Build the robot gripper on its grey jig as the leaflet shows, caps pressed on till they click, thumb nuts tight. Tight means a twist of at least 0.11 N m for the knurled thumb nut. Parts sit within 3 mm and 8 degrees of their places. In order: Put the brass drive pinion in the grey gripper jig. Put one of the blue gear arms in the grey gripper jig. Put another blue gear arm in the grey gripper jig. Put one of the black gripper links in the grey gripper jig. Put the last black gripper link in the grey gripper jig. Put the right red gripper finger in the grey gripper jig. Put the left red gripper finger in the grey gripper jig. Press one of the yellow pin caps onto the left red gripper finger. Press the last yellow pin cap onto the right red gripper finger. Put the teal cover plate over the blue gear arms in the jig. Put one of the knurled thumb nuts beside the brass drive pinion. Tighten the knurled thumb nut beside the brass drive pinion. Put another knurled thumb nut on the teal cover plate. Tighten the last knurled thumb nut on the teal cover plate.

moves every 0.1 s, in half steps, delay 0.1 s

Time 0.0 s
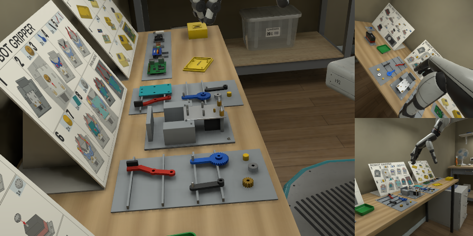C530 R532548437500600500406500465136t521485675i530648677m506649678r482650673l460647646e654479498

hold
Ri499500500m500498500
Ri497500500m500473498r500485502l500497502
Ri494500500m501437479r501441491l502469509
Ri493500499m502425446r502417458l509424494
Rm503449440r503434425l510416453
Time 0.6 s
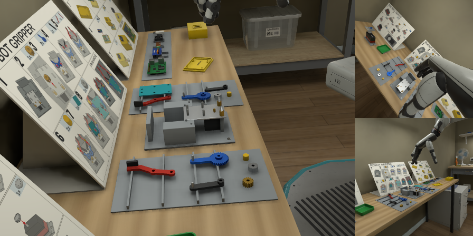C530 R532548437500600500406500465125t521485675i526649677m506613672r482622674l461636651e654479498

Rm502481460r502473437l506450436
R500500500m501496486r501496470l501489454
Rm500499491l500502481
Ri500501500r500500497
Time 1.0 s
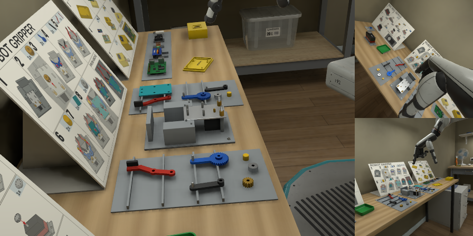C530 R532548437500600500406500465097t521484675i522643678m509562612r485557596l469554592e654479498

R500502500t500506501i500496500l501501496
R498508495500502500500t500511501i500490500
R499516486500506500500t500513501i500488500
R497524476500510500500t500513500i500489500
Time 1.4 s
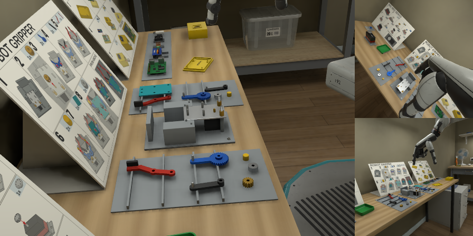C530 R532549436500600500406500466087t522491676i522637678m509562605r485557594l470556585e653478498

R495534468500514500500t500512500i500488500
R493546459499516502500t500512500i500489500
R492550457499516502500t500512500i500489500
R495550456500516500500t500511500i500488493
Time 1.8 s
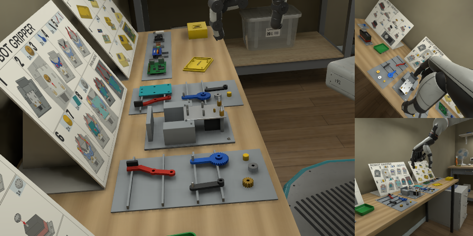C530 R531557429500600500403500475063t522508677i522621678m509562605r485557593l470556585e648478496

R495550456499518502500t500509498i500488487
R493550455499518502500t500509493i501489480
R494550458499516502500t500510485i502490486
R494550458499516502500t500507486i502490493
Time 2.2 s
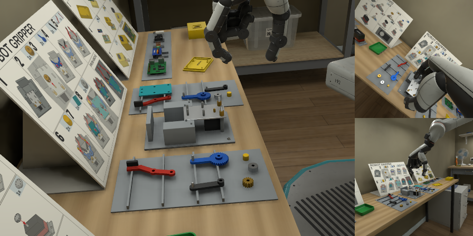C530 R529568419500600500401500489040t522522674i522604663m509562605r485557593l470556585e639477491

R494550458499518502500t500504491i501490499
R492550457500518500500t502507492i501495500
R493552459500518500500t502511494i500495500
R493550459497518501500t502510496
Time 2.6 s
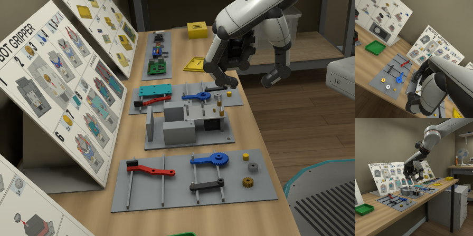C530 R528579410500600500400500502024t523531658i524592657m509562605r485557593l470556585e629478481

R495550459497516501500t501507499i500497500
R495550460499516502500t500503500
R495552460500518500500
R493552459500518500500t500502500
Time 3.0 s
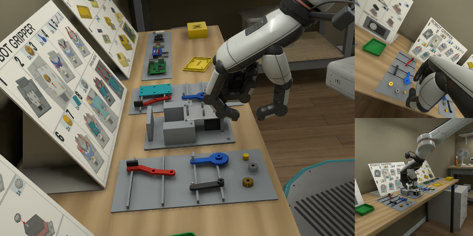C530 R526591400500600500401500516012t524542655i525590657m509562605r485557593l470556585e620481470

R494550462499516502500t500500499i500497499
R496546470499514502500t500505498i501492497m500500497r500500497l500500497
R497538476499512502500t500501500i500498499m500501500r501500500l501500500
R498530483499508502500t501505499i501496498m500500498r500500499l501500498
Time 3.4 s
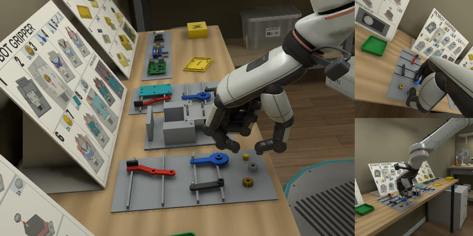C530 R525602392500600500404500528009t524544654i525587656m509561604r486557592l470556584e613487458

R500520491500506500500t500500501i499503501m500500502r500500502l500500501
R499510497t500499501m500500502l500500501
R500504500498502499500
hold
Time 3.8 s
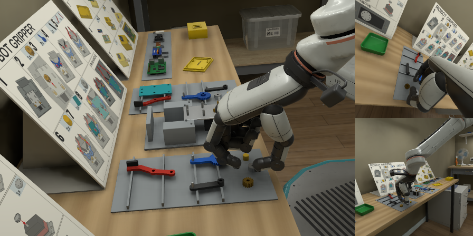C530 R524607389500600500406500533007t525546654i525587656m509561605r486557593l470556584e610490453

hold
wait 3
R503496504
hold
hold
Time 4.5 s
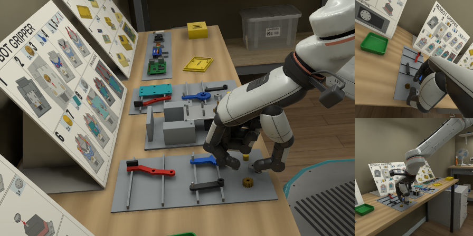C530 R524608389500600500406500534009t524545655i525588656m509562605r486557594l470556584e610491453

hold
R498502499499504502500
R497508496501508503500
R498514495502512501500
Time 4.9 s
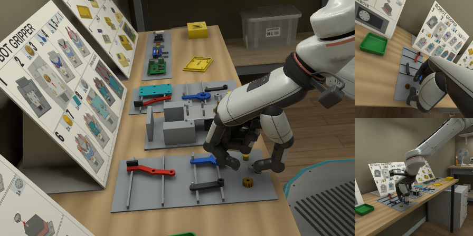C530 R524608388499600499407500536009t524545655i525588656m509562605r486557594l470556584e610491452

R498516495500514500500
R500516500500512500500
R500512500499508502500
R502506501500506500500
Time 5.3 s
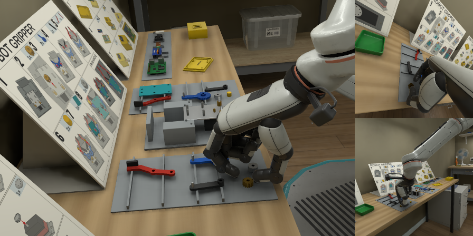C530 R524612387499600500410499544009t524545655i525588656m509562605r486557594l470556584e608494448

R502504501500504500500
hold
hold
hold
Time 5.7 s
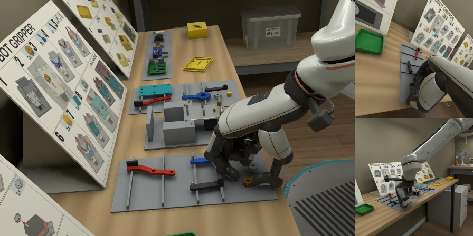C530 R524613387499600500411499546009t524545655i525588656m509562605r486557594l470556584e607495447

Rt500506500i501495500
hold
Ri501495500
Rt500503500i500495500
Rt500498500i500499500
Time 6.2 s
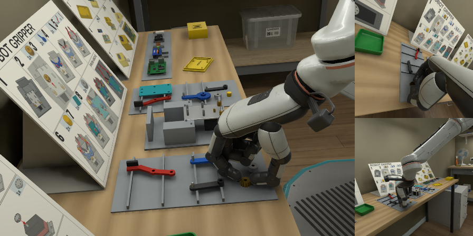C530 R524613387499600500411499546001t524550655i526584657m509562605r486557594l470556584e607495447

R501498503t500500498i500498498m500500498r500500498l500500499
Rt500501498i500497498m500500495r500500496l501500496
Rt500503499i500496499r500500496
Rm500500495r500500496l501501496
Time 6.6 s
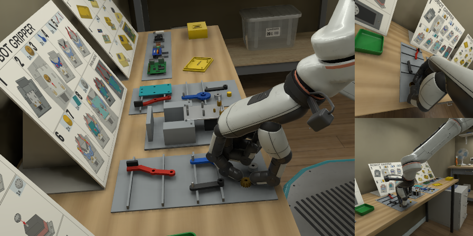C530 R524613387499600500411499546001t524550653i526582656m509562603r486557592l470556583e607495447

Rm500500496r500501496l501501497
Rt501504499m500500496l500501497
Ri501497499m500501497r500501497l500501498
Rr499502498
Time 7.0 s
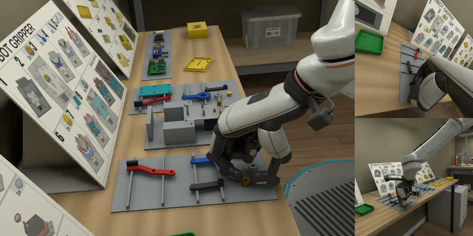C530 R524613387499600500411499546000t524550654i526581656m509562597r486557587l470557578e607495447

R500496504
R499488506500498500500
R498478515500496500500
R496470523500494500500t500505499i500495498m500500499r500501499l500500499
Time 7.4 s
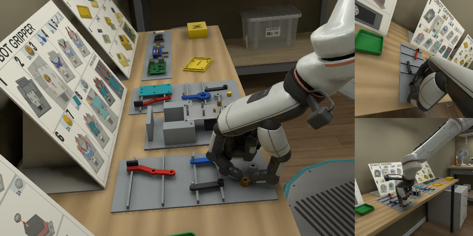C530 R524612387499600500411499546000t525550654i526581657m509563595r486559585l469558577e608494448

R495462538500490500500t500505498m500500497r500501497l500501498
R492452552499488502500t500506497i501494497m500501496r500501497l500501497
R489446565501486503500r500501497l501501497
R485446576501484503500
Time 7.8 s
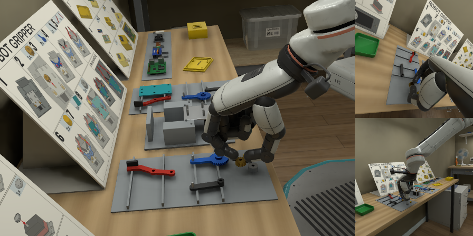C530 R522604395499600500408499539000t524551655i526581657m509563592r486560582l469559575e611489456

R486448584502482501500m500500498r500501498
R486452588502482501500
R485458590501482503500
R483466593501482503500
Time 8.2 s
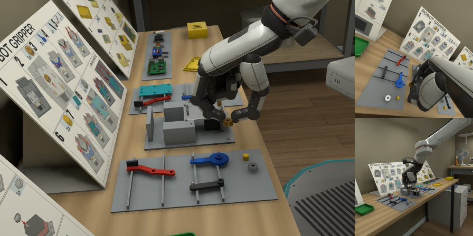C530 R518593412497600500404497526000t524551655i526581657m509564589r486561580l469559573e619481471

R485484590502484501500
R486506579502486501500
R490524556501488503500
R495534534501490503500
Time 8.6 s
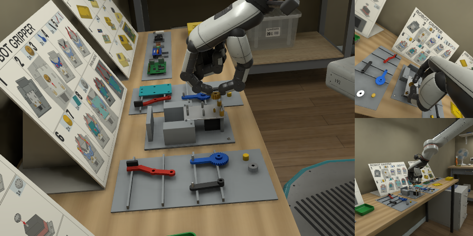C530 R515590431496600500401496513000t524551655i526581657m509564589r486561580l469559573e625478482

R499532518501494503500
R501524507502496501500
R501512503
R502506501
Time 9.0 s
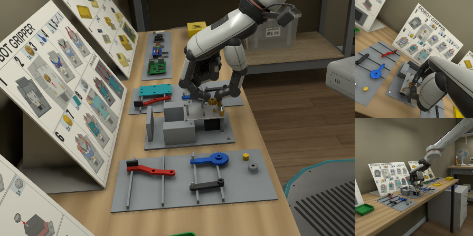C530 R514597436495600501400495507000t524551655i526581657m509564589r486561580l469559573e624479482

R500500500499500502500
hold
hold
R503500502
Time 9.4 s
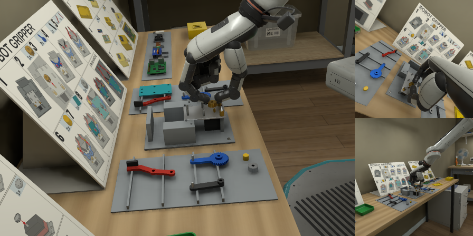C530 R513598436495600501400495507000t524551655i526581657m509564589r486561580l469559573e624479482

R504504500
R504506500
R502504501
R502504501
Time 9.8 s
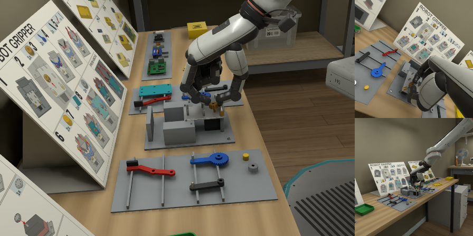C530 R514599436495600501400495507000t524551655i526581657m509564589r486561580l469559573e624479482

R500506500
R502508501
R502498501
R501498503
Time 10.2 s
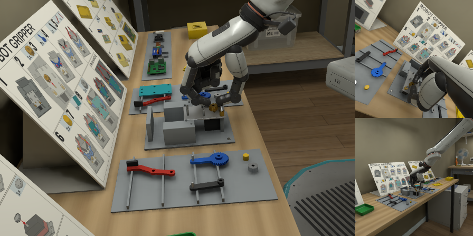C530 R514600436494600501400494507000t524551654i526581657m509564589r486561580l469559573e623479481

hold
hold
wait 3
R502494501
R502490501
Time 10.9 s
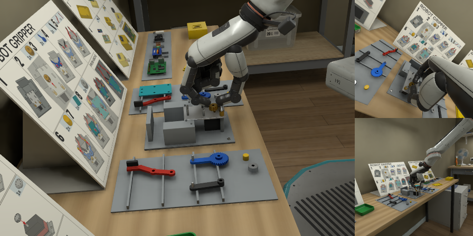C530 R514600436495600501400495507000t524551654i526581657m509564589r486561580l469559573e623479481

hold
hold
R501498503
hold
R502498501498500499500
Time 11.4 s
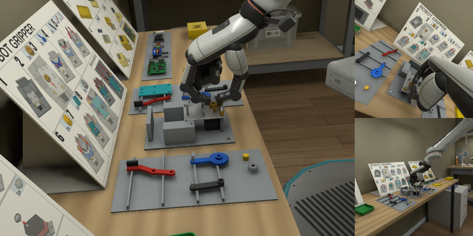C530 R514599436495600501400495507000t524551654i526581657m509564589r486561580l469559573e624479482

hold
R502498501498498499500
R502500501
R501502503
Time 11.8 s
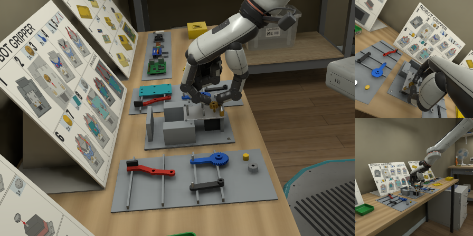C530 R514599436495600499400495506000t524551654i526581657m509564589r486561580l469559573e624479482

R501506503
R500508500
R500510500
R502508501
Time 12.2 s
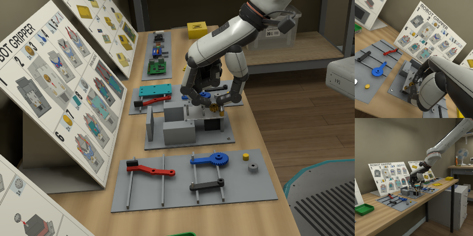C530 R514600436495600499400495506000t524551654i526581657m509564589r486561580l469559573e623479481

hold
R502498501t502506498l500500499
hold
hold
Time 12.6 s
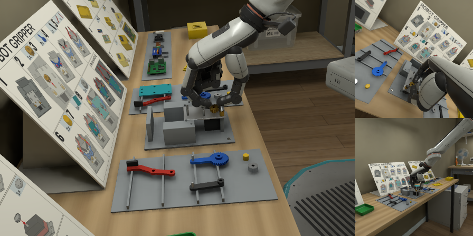C530 R514601436495600499400495506000t524551654i526581657m509564589r486561580l469559572e623479481

hold
hold
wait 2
Rt501505499i501495498
Rt500502499i500498499
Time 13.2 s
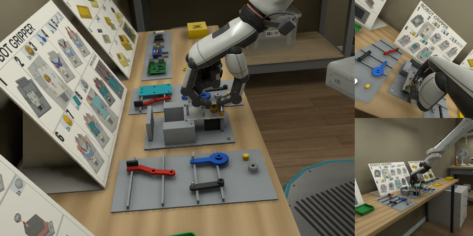C530 R514601436495600499400495506000t524551655i526581657m509564589r486561580l469559572e623479481

Rt500499500i500501500
R499500502t500498500i500502500
Rt500497500i500503500
Rt500497500i499504500m500499505r500499502l501498503
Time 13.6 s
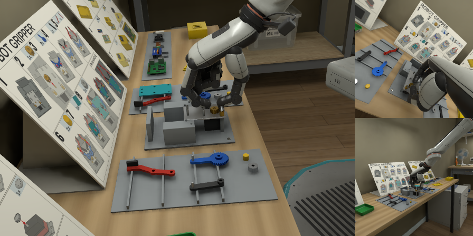C530 R514601436495600499400495506002t524549655i526582657m509564589r486561580l469559572e623479481

Rm500498510r500495505l500498505
Rm500498510r500497508l501496506
R502498501m500500509l501499507
Rm500500506r500500504
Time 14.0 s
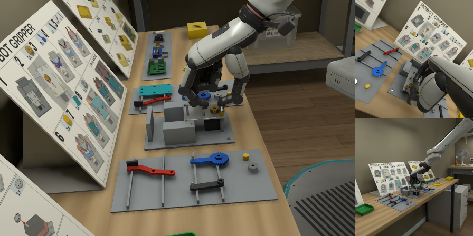C530 R514601436495600499400495506005t524547655i525586657m509561600r486557587l469555578e623479481

Rr500500503l500501504
Rm499500502r500500503
Rr500500503l501500502
Ri500501500r500500503
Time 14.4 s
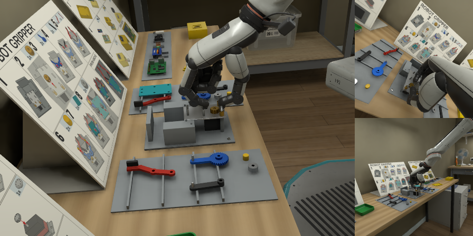C530 R514601436495600499400495506005t524547655i525586657m509561605r486557591l469556583e623479481

R502488501
R501476498500502500500
R499460493501506498500
R499452481501512498500
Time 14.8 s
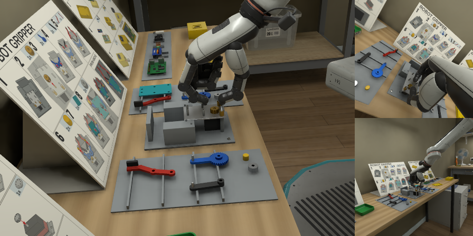C530 R514597435495600500400495507006t524547655i525587657m509561605r486557593l470556584e624479482

R501460453501516498500
R500480427501518498500
R498510417502520497500
R497534418500520496500
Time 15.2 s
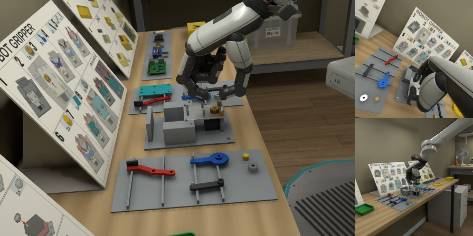C530 R514591423497600500402497520006t524547655i525587657m508561605r486557593l470556584e623479479

R499548431499518497500
R500550443501516498500
R499544461500514500500
R500534475498510499500
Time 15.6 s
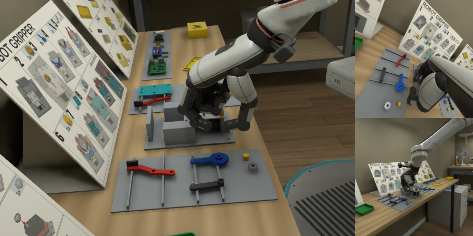C530 R514601409499600502406499534006t524547655i525587657m508561605r486557593l470556584e612485465

R501522489498506499500
R502512497
R502504501
hold
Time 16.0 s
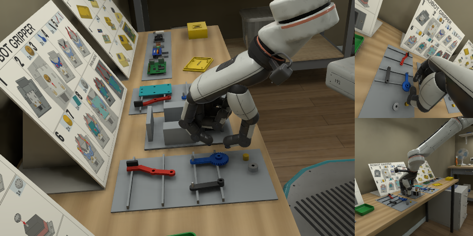C530 R514606406500600502407499538006t524547655i525587657m508561605r486557593l470556584e608488460

hold
R499502497
R497506494
R498512492
R498514492499500502500
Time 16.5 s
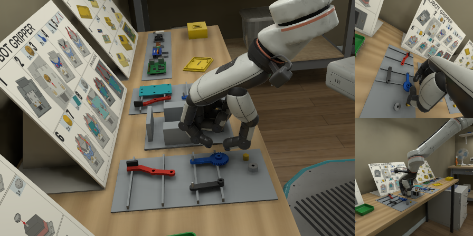C530 R513607405500600501407499537006t524547655i525587657m508561605r486557593l470556584e608489459

R500512496
R501510498
R502506501
R502504501
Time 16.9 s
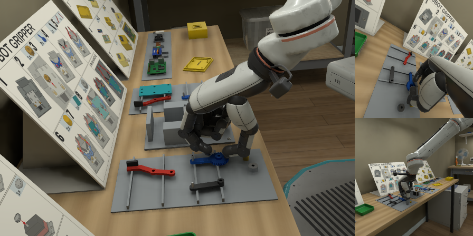C530 R513610404499600501407499537006t524547655i525587657m508561605r486557593l470556584e606490457

R501500503
hold
Rt500503500i500497500
Rt500505500i500495500
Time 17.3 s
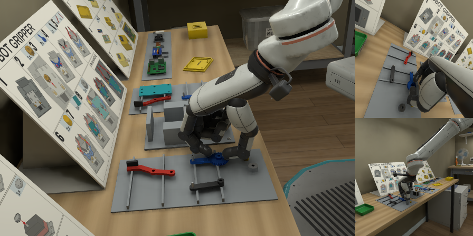C530 R513611404499600501407499537006t524547655i525587657m508561605r486557593l470556584e606490457

Ri500495500
Rt500499500i500495500
Ri501495500
Ri501494500m500501501
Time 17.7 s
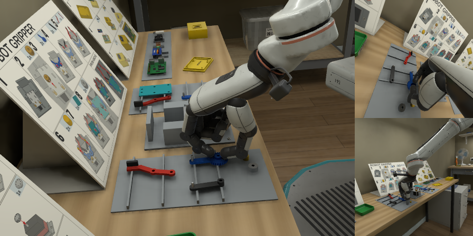C530 R513611404499600501407499537000t524550655i526582657m509561605r486557593l470556584e606490457

Ri501494500
Rt500501500i500498500
Rt501505498i500497497m500500499r500500499l500500499
Rm500500496r500501497l500500498
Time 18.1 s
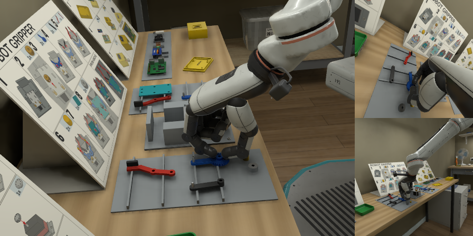C530 R513611404499600501407499537000t524549655i526577657m509562605r486557593l470556584e606490457

Rt501505498i501497498m500500496r500501496l500500497
Rt501506499i501496499m500500495r500500496l501500496
Rt501506498m500500495r500500496l501501496
Ri500495498m500500496r500500496l501501497
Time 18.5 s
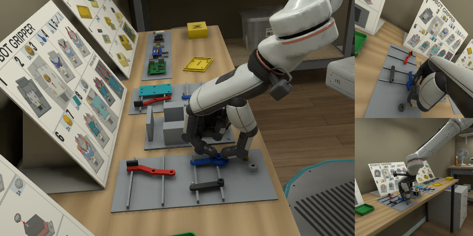C530 R513610404499600501407499537000t524550655i527577656m509562600r486557588l470556580e606490457

Rt501507497i501494497m500500496r500501496l500501497
R501498503t501508497m500500496r499501496l500501497
R500492504t501508496i501493496m500500496l500501497
R501484507500496500500t501509496m500501496r499501497l500501497
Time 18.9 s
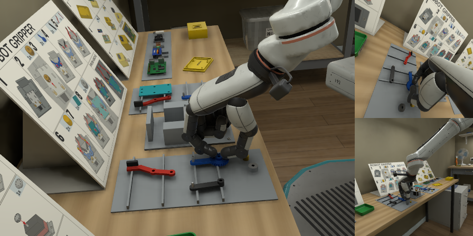C530 R513610404499600501407499537000t524550655i527577657m509562594r486558583l470558576e606490457

R500476516500490500500t501505498i501496498m500501497
R497470526500486500500m500501497r500502498l500501498
R494464540498480499500t501506497i501495498m500501498r500502498
R492460552498474499500t501507497i501494497
